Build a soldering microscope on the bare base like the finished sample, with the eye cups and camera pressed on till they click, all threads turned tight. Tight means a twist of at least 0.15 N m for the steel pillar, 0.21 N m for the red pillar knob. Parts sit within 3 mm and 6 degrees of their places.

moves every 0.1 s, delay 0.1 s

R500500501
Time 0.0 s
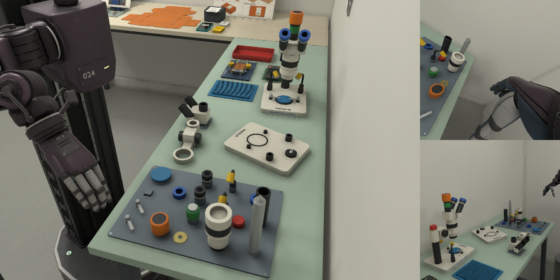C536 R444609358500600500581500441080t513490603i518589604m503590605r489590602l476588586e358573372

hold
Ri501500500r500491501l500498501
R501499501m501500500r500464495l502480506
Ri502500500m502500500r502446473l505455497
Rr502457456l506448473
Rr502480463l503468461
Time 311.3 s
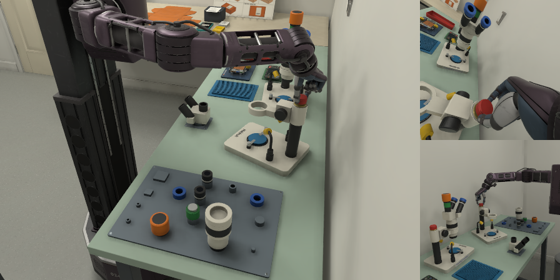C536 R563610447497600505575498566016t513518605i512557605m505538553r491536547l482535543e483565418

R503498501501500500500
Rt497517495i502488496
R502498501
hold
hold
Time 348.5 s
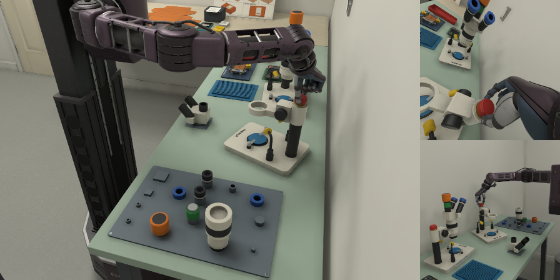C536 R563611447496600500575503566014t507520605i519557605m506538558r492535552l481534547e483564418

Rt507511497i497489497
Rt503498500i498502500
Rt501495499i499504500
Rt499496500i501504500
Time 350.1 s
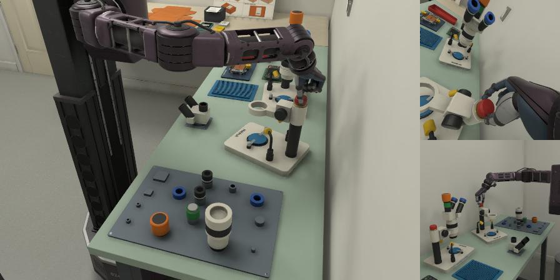C536 R563610447496600500575503566010t501523605i525554606m506538558r492535552l481534547e483564418

Rt512508498i492492497
Rt512509498i493491497
Rt511510497i494490497
hold
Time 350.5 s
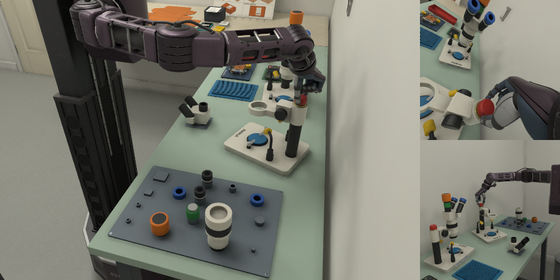C536 R563611447496600500575503566016t509519605i516558606m506538558r492535552l481534547e483564418

Rt504500500i497501500
Rt502497500i498504500
Rt500496500i499504500
Rt496497500i504502500
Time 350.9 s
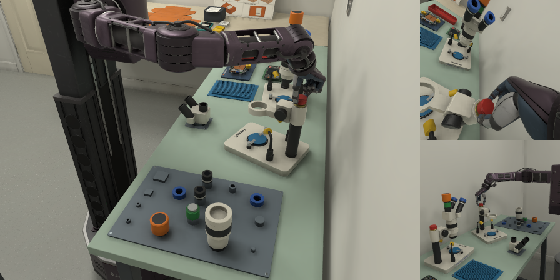C536 R563611447496600500575503566019t514518605i512561606m506538558r492535552l481534547e483564418

Rt489500500i511499500
Rt484504500i515495500
Rt486507500i514493500
Rt493509500i506492500
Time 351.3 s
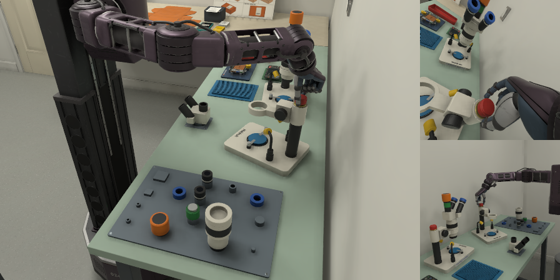C536 R563611447496600500575503566019t501517605i525560606m506538558r492535552l481534547e483564418

Rt502511500i498491499
Rt508512499i494489498
Rt510508500i494491498
Rt509506499
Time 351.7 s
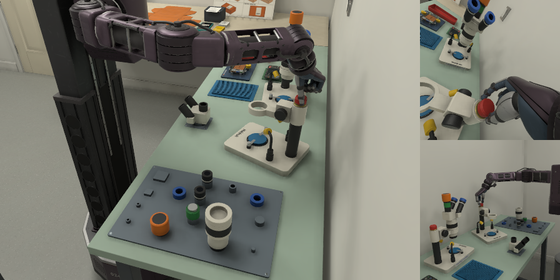C536 R563611447496600500575503566007t499526605i527553606m506538558r492535552l481534547e483564418

Rt509506499i494492497
Rt510506499i494493497
Rt511507498i493493497
Rt512507498i493493497
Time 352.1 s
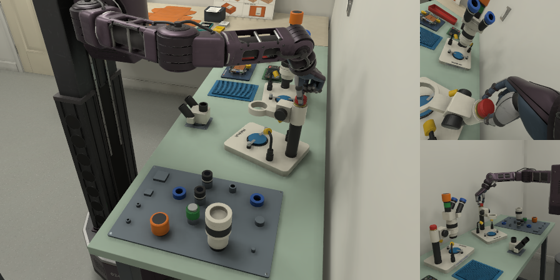C536 R563611447496600500575503566011t502523605i524555606m506538558r492535552l481534547e483565418

Rt512508497i493492497
Rt511510497i493491497
Rt510511497
Rt505500500i496500500
